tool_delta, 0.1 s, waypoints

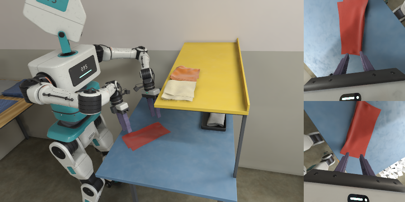R -207 758 957, 18 97 -19, 63 -26 -73, 44. L -42 759 1079, 14 96 -24, -63 27 72, 44. Base. Camera 841, -4 52 85, 100 9 0

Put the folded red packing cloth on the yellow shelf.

R501515499503502493500 L504499496497500493500 B500500500
